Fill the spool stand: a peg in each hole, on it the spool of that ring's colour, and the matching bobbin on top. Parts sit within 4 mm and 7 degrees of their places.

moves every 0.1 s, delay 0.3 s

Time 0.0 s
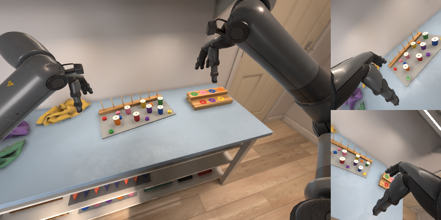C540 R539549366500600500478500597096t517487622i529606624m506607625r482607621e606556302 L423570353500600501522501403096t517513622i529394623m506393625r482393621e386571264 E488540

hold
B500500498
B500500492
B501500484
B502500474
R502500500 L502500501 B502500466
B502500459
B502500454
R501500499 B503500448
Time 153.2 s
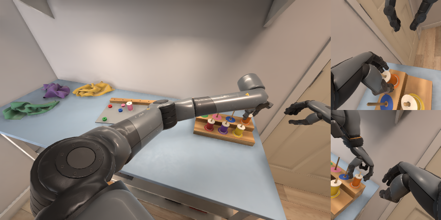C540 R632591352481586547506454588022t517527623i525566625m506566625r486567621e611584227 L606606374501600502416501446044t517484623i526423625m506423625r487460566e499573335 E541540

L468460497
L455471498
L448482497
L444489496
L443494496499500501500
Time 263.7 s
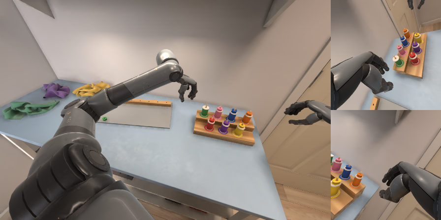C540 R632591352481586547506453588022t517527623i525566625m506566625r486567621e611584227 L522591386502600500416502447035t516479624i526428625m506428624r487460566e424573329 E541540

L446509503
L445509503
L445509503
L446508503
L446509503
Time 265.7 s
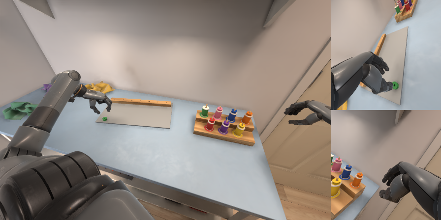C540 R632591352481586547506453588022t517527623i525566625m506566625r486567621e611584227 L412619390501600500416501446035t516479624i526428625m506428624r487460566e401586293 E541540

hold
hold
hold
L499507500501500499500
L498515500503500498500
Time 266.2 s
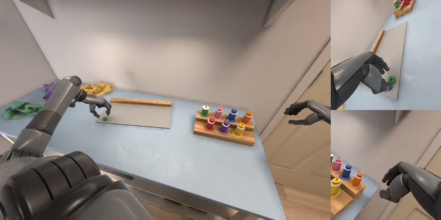C540 R632591352481586547506453588022t517527623i525566625m506566625r486567621e611584227 L411623390500600500417500445035t516479624i526428625m506428624r487460566e401587293 E541540

L498519500
L499518499501501499500
L500510500
L500503500
hold
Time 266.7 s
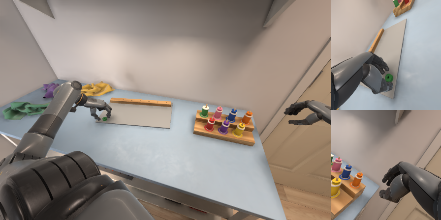C540 R632591352481586547506453588022t517527623i525566625m506566625r486567621e611584227 L411630390502600502416503445035t516479624i526428625m506428624r487460566e403590291 E541540

Lt500497500i500503500m500503500
Lt500495500i499505500m500505500
Lt500495500i499505500m500505500
Lt500495500i499506500m500505500
Lt500495500i499506500m500505500
Lt500495500i499506500m500505500
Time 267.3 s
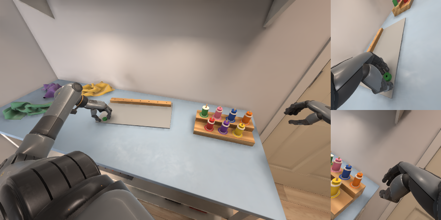C540 R632591352481586547506453588022t517527623i525566625m506566625r486567621e611584227 L410630390502600503416503446029t516477624i525431625m506431625r487460566e403591292 E541540

Lt500495500i499506500m500505500
Lt501497499i500502499m500501499
Lt501495499i500502499m500501499r500500498
L500496500r500500497
L500490500t501495499
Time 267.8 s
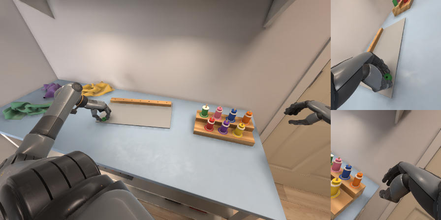C540 R632591352481586547506453588022t517527623i525566625m506566625r486567621e611584227 L410630390502600503416503446020t516473624i525438626m506437625r487460566e403591292 E541540

L500483500r500500497
L500480500
L501482500
L500487500
L500493500
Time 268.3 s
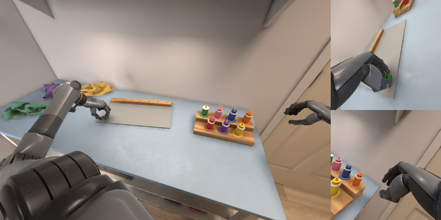C540 R632591352481586547506454588022t517527623i525566625m506566625r486567621e611584227 L410625390502600503416503446020t517473624i525437625m506436624r487460563e402589292 E541540

hold
hold
hold
L507498500
L517496500
L531493499
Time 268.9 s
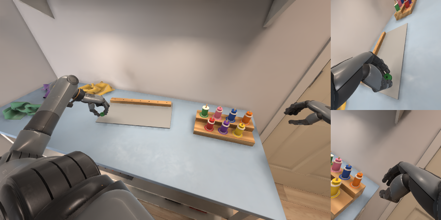C540 R632591352481586547506453588022t517527623i525566625m506566625r486567621e611584227 L411621390502600503416503446020t517473624i525437625m506436624r487460562e401588292 E541540

L542490498
L550488498e500500501
L553487499499500500500
L554487499
L554487499
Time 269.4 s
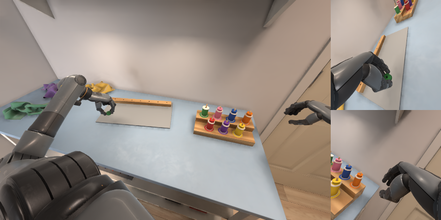C540 R632591352482586547506454588022t517527623i525566625m506566625r486567621e611584227 L426617390502600503416503446020t517473624i525437625m506436624r487460562e402589291 E541540

L555487499
L554487498500500500500
L554487498
L554487499
L554487499
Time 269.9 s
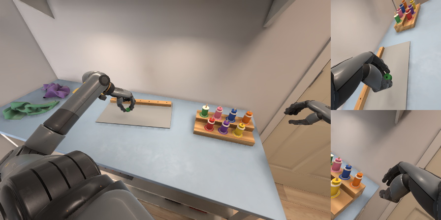C540 R632591352482586547506454588022t517527623i525566625m506566625r486567621e611584227 L456610389502600502416502446020t517473624i525437625m506436624r487460562e404587299 E541540

L554487499500500500500
L554487498
L553487499t499496499i500503499r500499499
L553487499
L554487499499501500500
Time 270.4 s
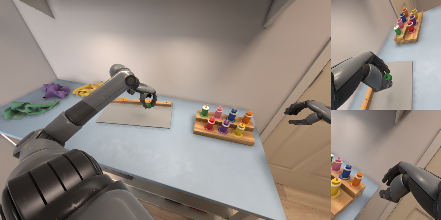C540 R632591352482586547506454588022t517527623i525566625m506566625r486567621e611584227 L485603389501600501416501446020t517473624i525437625m506436624r487460562e411582313 E541540

L554487499
L554487499
L554488499
L555488499t502495499
L555489499
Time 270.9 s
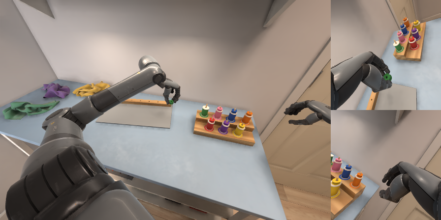C540 R632591352482586547506454588022t517527623i525566625m506566625r486567621e611584227 L515596389500600500416500446020t515473624i525438625m506436624r487459561e425576329 E541540

L555491499
L552495499
L546499498
L529506498
L513511499
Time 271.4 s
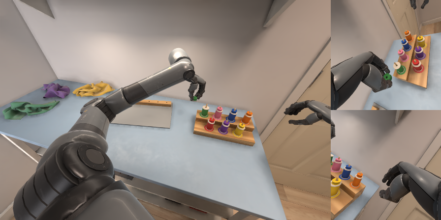C540 R632591352482586547506454588022t517527623i525566625m506566625r486567621e611584227 L544590388500600500416500446019t516473624i525437625m506436624r487459561e450576340 E541540

L503509500
L500505500
L500502500
hold
hold
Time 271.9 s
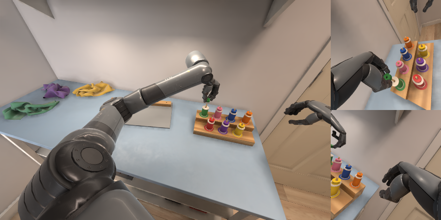C540 R632591352482586547506454588022t517527623i525566625m506566625r486567621e611584227 L555593388501600500416500446019t516473624i525437625m506436624r487459561e457577341 E541540

hold
L501505501501500500500
L502510501
L502511500501500500500
L501509500
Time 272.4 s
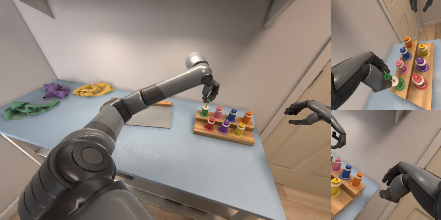C540 R632591352481586547506453588022t517527623i525566625m506566625r486567621e611584227 L555594388501600500416501446019t516473624i525437625m506436624r487459561e457578341 E541540

L500509500
L500511500
L500512499
L500512499
L500508500
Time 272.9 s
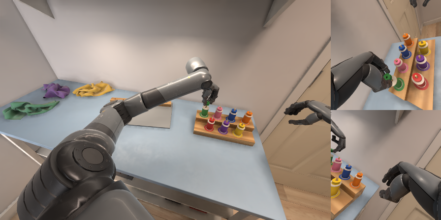C540 R632591352481586547506453588022t517527623i525566625m506566625r486567621e611584227 L556600389501600501416501446019t516473624i525437625m506436624r487459561e456580340 E541540

L500503500t500497499i500502499
Lt500499500i500501500m500501500
L500500499t500501500i500499500m500499500
Lt500501500i500499500m500498500
Lt500502500i500498500m500497500
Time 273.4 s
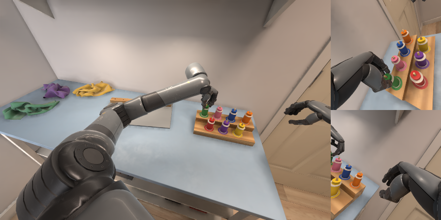C540 R632591352481586547506453588022t517527623i525566625m506566625r486567621e611584227 L556604388501600501416501446020t516473624i525437625m506436624r487459561e456582339 E541540

Lt500502500i500497500m500497500
Lt500505500i501493500m500494500r500500501
Lt501504500i501492500m500494500r500501503
Lr500501504
Lr500501504
